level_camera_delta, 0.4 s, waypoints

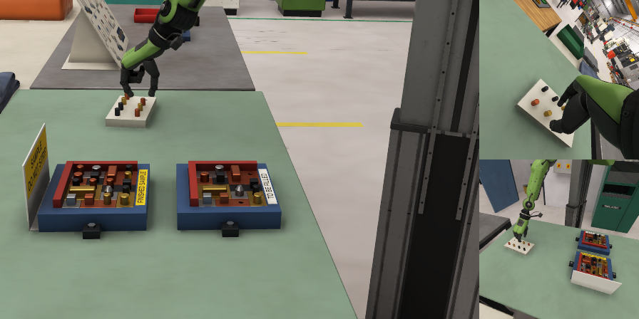R -223 490 1550, 5 97 22, -100 6 -2, 20, tips 15 22 124, 15 72 126, 6 43 74, -10 40 66. Base. Camera 558, 1 39 92, 100 -4 0

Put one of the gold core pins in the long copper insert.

R500506500503506505499t500500500i500500500m500500500r500500500 B500500500
